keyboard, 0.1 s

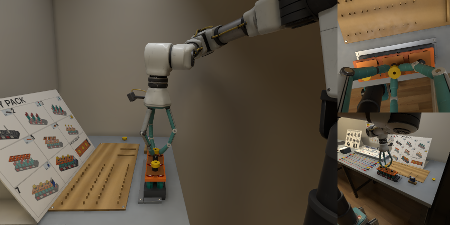R -31 244 556, 0 100 0, 59 0 81, 19, tips 0 -15 199, 15 9 198, -14 8 199. Base. Camera 351, 1 21 98, 100 -5 0

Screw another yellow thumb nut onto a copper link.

> f2 x15
